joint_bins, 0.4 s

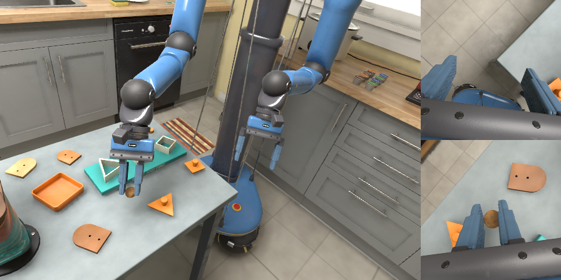R joints -10 19 75 10 -61 162, 659 -81 102, 51 24 -83, 44 -90 0, 23. L joints -18 -19 122 -13 -80 -150, 403 162 114, 45 9 -89, 20 -98 0, 94. Torso joints 727. Camera 1006 183 610, -76 -21 -61, -38 91 16

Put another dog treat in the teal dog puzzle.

153 88 179 140 113 105 61 128 128 128 128 128 128 255 128
